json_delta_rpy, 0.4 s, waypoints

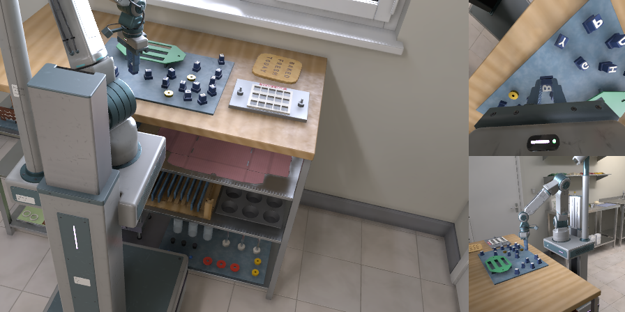R 434 61 88, 1 0 -100, 62 79 0, 20. Base. Camera -948 -418 971, 76 5 -65, 17 -98 11

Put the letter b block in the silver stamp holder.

{"arm": {"position": {"x": 30.2, "y": -143.1, "z": 13.5}, "rotation": {"roll": -1.2, "pitch": -1.6, "yaw": -14.7}, "grip": 0.00}}
